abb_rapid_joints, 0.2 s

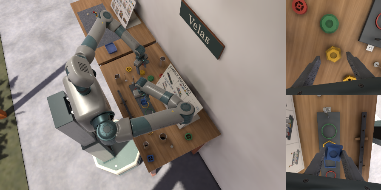R joints 85 14 -104 128 77 -81 36, 375 2 995, -1 0 -100, -98 18 1, 47. L joints 91 53 -125 113 76 -59 -1, 510 322 906, 0 0 -100, -91 -42 0, 77. Torso joints 843. Base. Camera 166 -588 2335, 15 43 -89, 90 -44 -6
T_ROB_R: MoveAbsJ [84.7,13.7,-104.3,128.3,76.6,-80.9,36.3], vmax, fine, tool0;
T_ROB_R: g_MoveTo 46.9;
T_ROB_L: MoveAbsJ [90.9,52.5,-124.6,112.8,75.7,-58.6,-0.7], vmax, fine, tool0;
T_ROB_L: g_MoveTo 77.4;
Set_torso [843.4];
Set_base [0.0,0.0,0.0];

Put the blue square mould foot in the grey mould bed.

T_ROB_R: MoveAbsJ [80.8,7.0,-107.2,119.6,72.5,-78.6,30.5], vmax, fine, tool0;
T_ROB_R: g_MoveTo 36.9;
T_ROB_L: MoveAbsJ [91.1,52.6,-124.6,112.9,75.9,-58.7,-0.8], vmax, fine, tool0;
Set_torso [842.2];
Set_base [0.0,0.1,0.0];
